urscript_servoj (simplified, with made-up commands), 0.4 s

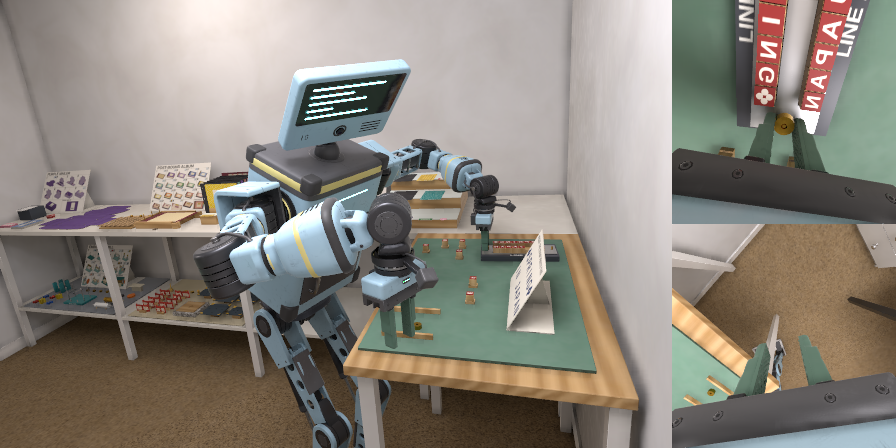R joints 114 54 -77 85 -90 104 39, 540 -373 214, 0 1 -100, -14 -99 -1, 36. L joints 79 97 -74 120 -95 73 -138, 327 489 46, 0 -1 -100, 30 -96 1, 22. Torso joints 445. Base. Camera 941 -953 633, -64 71 -29, 76 64 -11
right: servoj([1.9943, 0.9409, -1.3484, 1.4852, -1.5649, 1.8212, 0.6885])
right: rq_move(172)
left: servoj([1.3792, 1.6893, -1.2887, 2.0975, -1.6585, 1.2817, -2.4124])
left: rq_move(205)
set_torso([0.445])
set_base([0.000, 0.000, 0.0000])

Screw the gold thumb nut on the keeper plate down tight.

right: servoj([1.9940, 0.9394, -1.3488, 1.4824, -1.5654, 1.8210, 0.6871])
left: servoj([1.3666, 1.6872, -1.2761, 2.0974, -1.6644, 1.2764, -2.6321])
left: rq_move(254)
set_base([0.000, 0.000, -0.0001])
